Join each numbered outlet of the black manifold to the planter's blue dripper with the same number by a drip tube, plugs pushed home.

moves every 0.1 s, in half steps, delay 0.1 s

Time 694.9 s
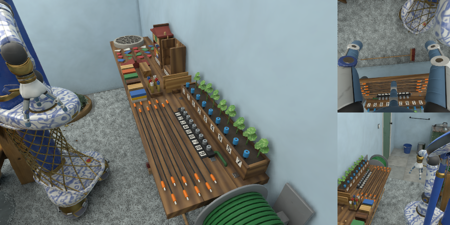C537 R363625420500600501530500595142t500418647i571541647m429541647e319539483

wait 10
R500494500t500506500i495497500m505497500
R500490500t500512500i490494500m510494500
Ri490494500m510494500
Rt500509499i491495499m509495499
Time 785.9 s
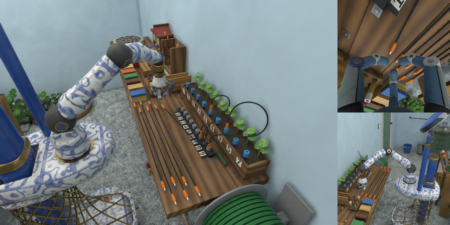C537 R480670507500600503411501454024t500480633i518510633m482510633e448574437

R500538500
R501520498
hold
R498502499
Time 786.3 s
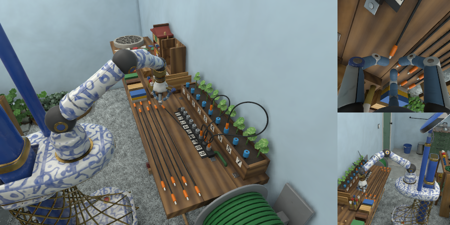C537 R480676508498600504411500454024t500480633i518510633m482510633e453580437

hold
R501502498500498500500
R508512493499492502500
R513526486497488505500
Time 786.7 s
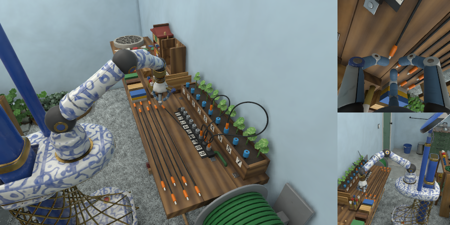C537 R480677508498600504412500453024t500480633i518510633m482510633e453580437

R513538486497488505500
R510540489498490504500
R505534494499494502500
R501524498
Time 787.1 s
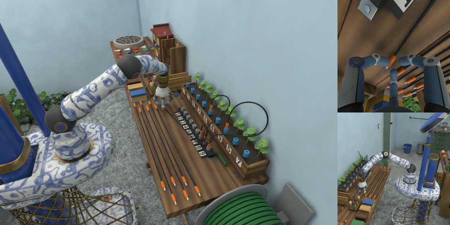C537 R482685505494600502416496446024t500480633i518510633m482510633e456585437

R500512500
hold
hold
hold
R500500500
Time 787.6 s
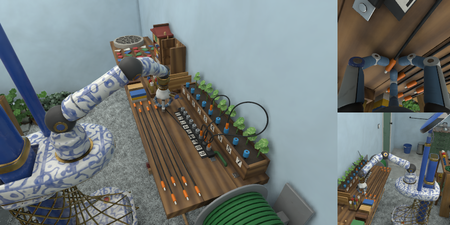C537 R482687505494600502416496446024t500480633i518510633m482510633e457587437

R500502500
hold
R500502500
Rt500504500i495497500m504498500
hold
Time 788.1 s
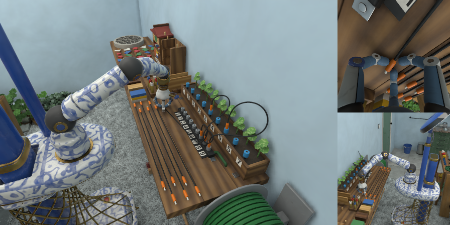C537 R482687505494600502416496446024t500480633i518510633m482510633e457588438

Rt500504500m504498500
R500500500t500499500i495497500m505497500
R500502500t500501499i497499498m502498499
Rt500504497i494497496m505497496
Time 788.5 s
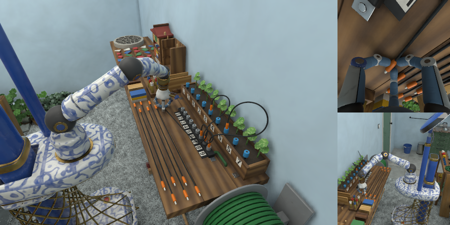C537 R482687505494600502416496446016t500483633i513508634m486508633e457588438

R500502500t500507496i493495494m506496495
R498502499i493495495
hold
R500502500
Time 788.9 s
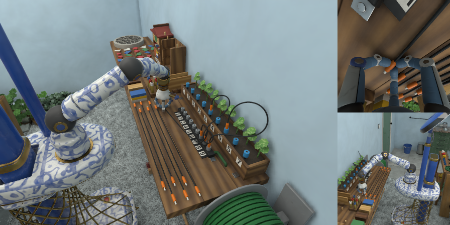C537 R482688505494600502416496446011t500484632i510507632m490507631e457588438

Rm504496497
hold
hold
R500502500
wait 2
R500488500t500512494i488491490m511492491
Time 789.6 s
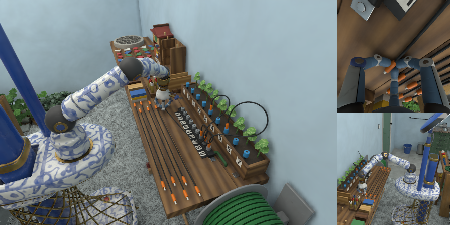C537 R482688505494600502416497446010t500484632i509507631m491507631e457588438

R500470500500498500500t500519486i479486478m520487480
R502450501496490494500t500524481i474483470m524483472
R504432502491480487500t500524481i475482470m522483472
R504412502485468480500t500523483
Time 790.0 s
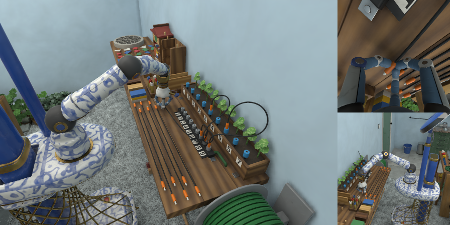C537 R483682505496600501417497444006t500486630i507508630m495508629e456585437

R505396498481460475500
R511386490478456472500m522482472
R518386480477456469500
R531394459477458469500
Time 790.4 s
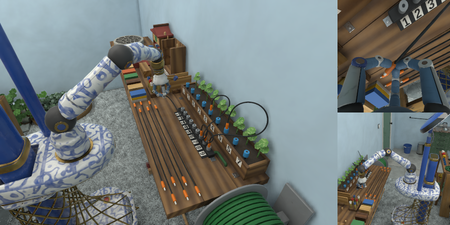C537 R485662504514599490435502424006t500487630i507508630m495508630e448574439

R541404442476458471500
R553418426477460474500
R560430416479462474500t500523482i474481469m522482471
R565438407479462474500
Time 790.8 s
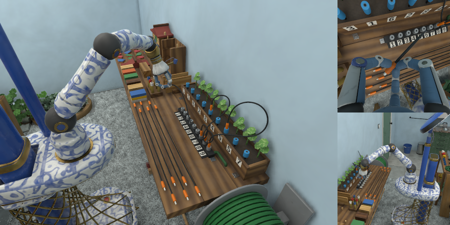C537 R494641493539591484462499407006t500487630i507508631m495508630e439562431

R564440404481464475500
R564442404484468479500
R563442406484470481500
R565444407485472484500
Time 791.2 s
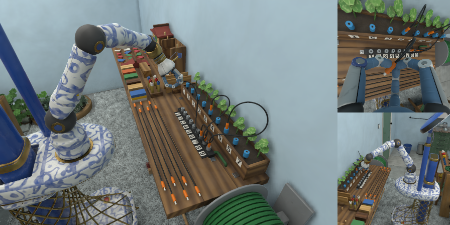C537 R508628473558580485487491401006t500487630i507508631m495508630e431551418

R565442407489474486500
R565442407490478489500
R564440404492480489500
R566440403493480492500
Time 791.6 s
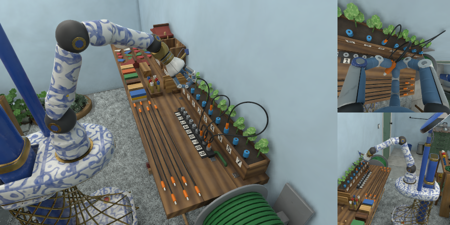C537 R522616454567573490505483402006t500487630i507508631m495508630e423546407

R565440401495482493500
R565442402495484496500
R564442404497486496500
R566442403497490496500
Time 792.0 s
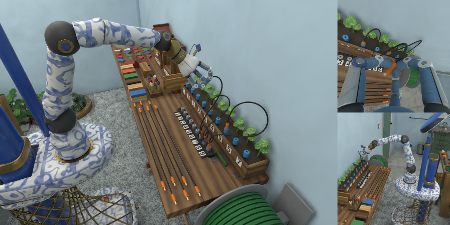C537 R536604434571570497517478404006t500487630i507508631m495508630e421545399

R565442402499490497500
R565444402501492498500
R565446401501494498500
R567462401501494498500
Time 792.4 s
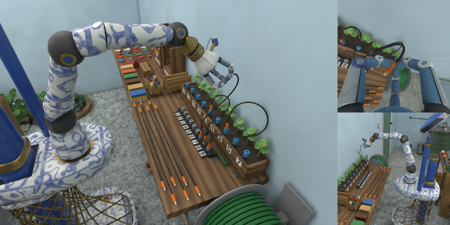C537 R549592414572570502524478405006t500487630i507508631m495508630e427550387

R567490406502494496500
R560540422503496495500
R549584444503498495500
R535614468506498492500
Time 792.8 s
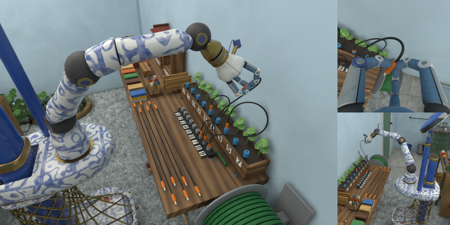C537 R563590395572569506527480406006t500487630i507508631m495508630e439560378

R526624483510498485500
R519624487516496472500e496518458
R518618491523494462500e499522460
R512608493527492453500
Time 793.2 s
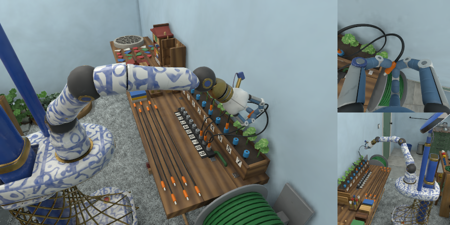C537 R570615390579560512527483405006t500487631i507508631m495508630e441567369

R511598496527490449500
R507590499527490449500
R507582499526488450500e537614440
R504570500521490461500e530614446
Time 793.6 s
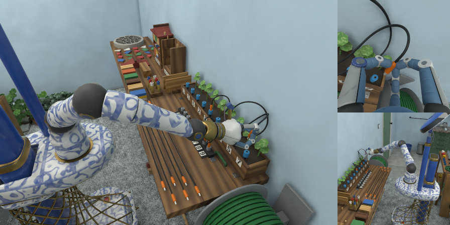C537 R573634389593526526529492405006t500487631i507508631m495508630e446578361

R504558500514494476500
R503544504508496488500
R503534504
R502518501
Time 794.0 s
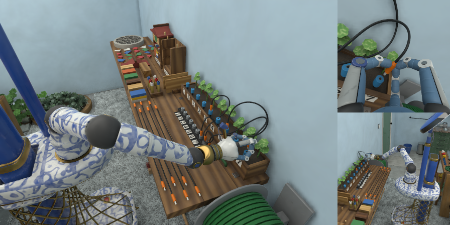C537 R575646389594505533533497406006t500487631i507508631m495508630e451596353

R499506502
R499500502
hold
hold
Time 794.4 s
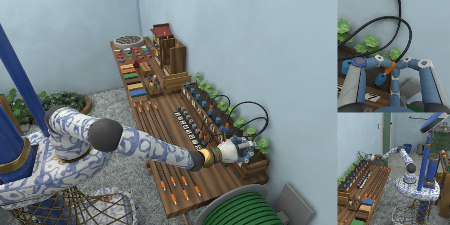C537 R575649389594504533533497406006t500487631i507508631m495508630e452598353

R497502501498500495500
R493506501495500491500
R495510502495500491500
R499510502
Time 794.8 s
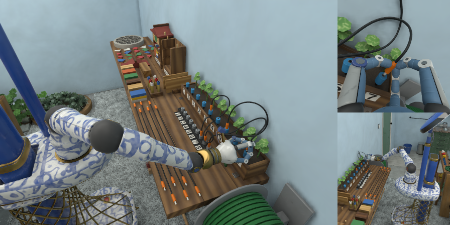C537 R574649389594501533533494406006t500487631i507508631m495508630e452599353

R504508502
R504506502
R500506500
R498510499
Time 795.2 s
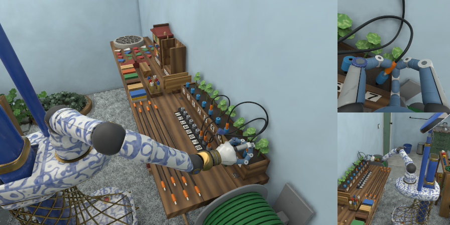C537 R574651390594500533533493406006t500487630i507508631m495508630e453601353

R500510500
R500510500
hold
hold
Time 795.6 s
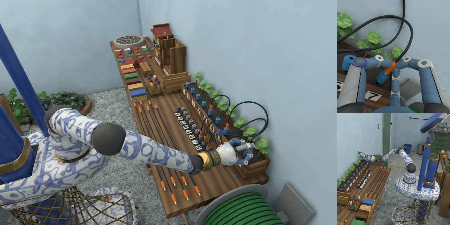C537 R574651390594499533533493406006t500487631i507508631m496508631e453602353

hold
R500512500
R500516500
R500520500
R500522500
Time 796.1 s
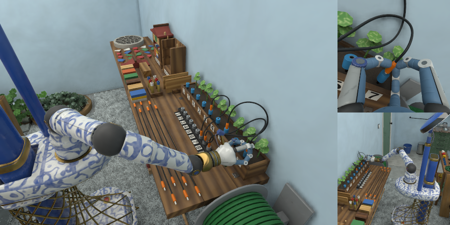C537 R574652390594499533533493406006t500487631i507508631m496508631e453602353

R500524500
R500528500t500524482i473481468m522481470
R500530500
R501534498
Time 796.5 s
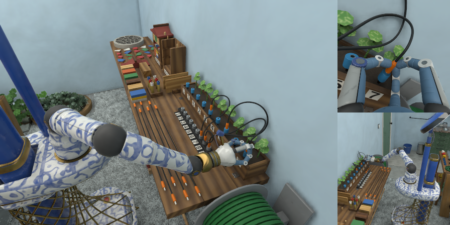C537 R574653390594499533533493406006t500487631i508508632m497508631e454603354

hold
hold
hold
R503514499
R503504499
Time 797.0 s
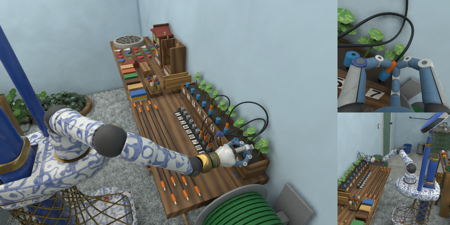C537 R574654390594499533533493406006t500487631i508508632m497508631e454604354

R503502499
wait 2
R503500499
R503498499
hold
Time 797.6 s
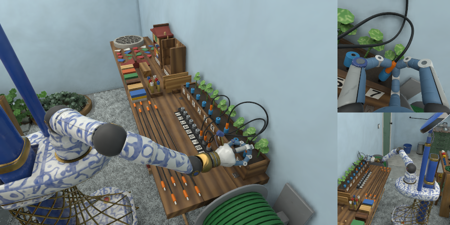C537 R574654390594500533533493406006t500487631i508508632m496508631e454603354

hold
Rt500522483i475482471m521484472
R503500499t500510492i488490486m509491487
Rt500495500i506500498m491502498
Rt500489501i513504501m484506501
Rt500489503i515505502m482507503
Rt500491502i514505502m485504503
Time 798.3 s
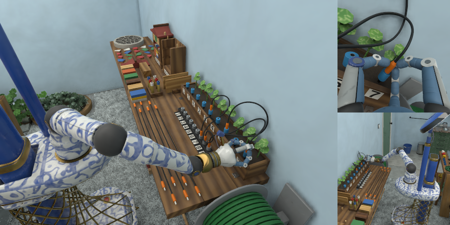C537 R574653390594500533533493406019t500480631i514509631m488511630e454603354

Rt500497501i505502501m489502502
R498504499t500501500m491500502
R488504497i498499501m492499502e489502486
R476498491i498500500e481492480
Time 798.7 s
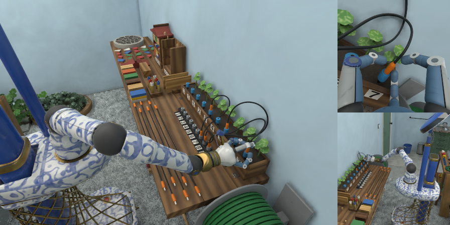C537 R574653390594500533533492406034t500475633i522512633m479514632e454602354

R459488485
R445470480m501499500
R438444477m505500500
R436420476m505500499
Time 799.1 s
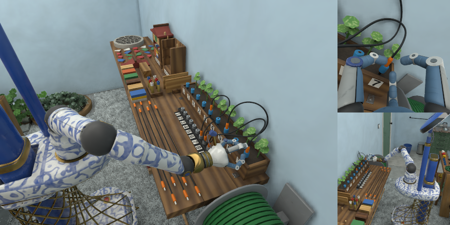C537 R564649386594500533533493406035t500476633i521512633m474512633e448597349

R433406477497498501500m504500499e427410490
R435406478493496501500e421408498
R442428481475488506500e429416510
R453454486457480511500
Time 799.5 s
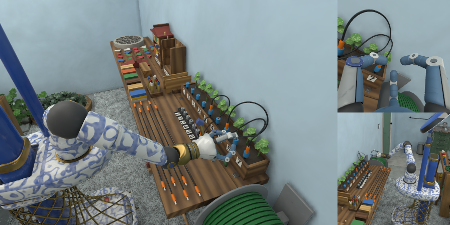C537 R551631382594503534534489407032t500476633i521512633m479512632e434579347

R456472486447476512500
R451480481447474512500
R446490474447474514500
R442502468448474515500t500502500i498498500m502499500
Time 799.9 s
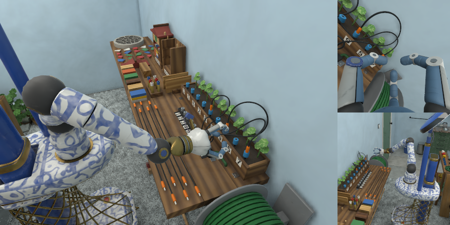C537 R540626378586525545551461423032t500476633i521512633m479512632e422564353

R443522457449472518500t500502498i497498498m503498498
R443542448449472522500t500510494i486492491m514492491
R454568449451472528500t500502500i498499500m502498500
R464584459454474531500t500507497i491495495m509495495
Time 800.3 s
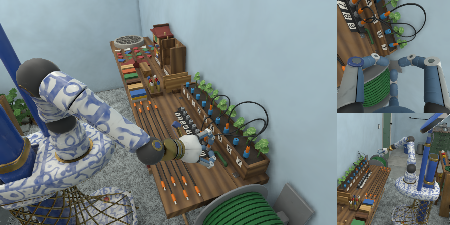C537 R528633369572552546569446452017t500482630i514508628m486508628e418556361

R478588472455474534500t500497503i505503505m495503505
R487578485457474535500i504502503
R496568494457474535500
R499560497457472535500
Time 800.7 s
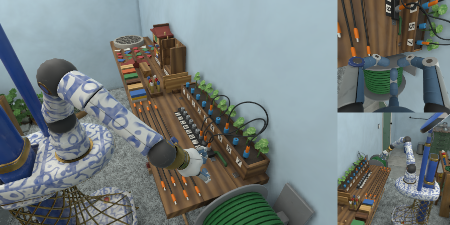C537 R523651364549579538587454483021t500481632i516509632m484509632e427559365

R502554501457472535500
R503550504455472534500
R502548505456470532500
R502546505456472532500
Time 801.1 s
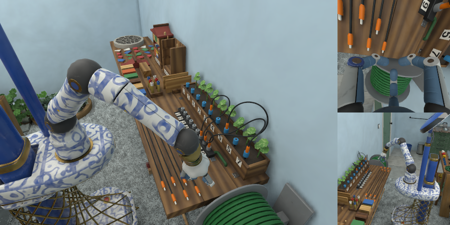C537 R522663363522596518596476513024t500480632i517510632m483510633e440563374

R503544504460476527500
R503542504470480521500
R499540502483488512500
R500534500
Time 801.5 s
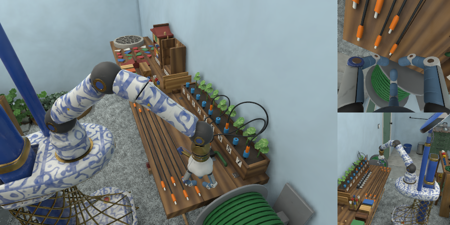C537 R522672363503600497595498533024t500480632i517510632m483510633e451570384

R500520500497500501500
hold
hold
R500500500
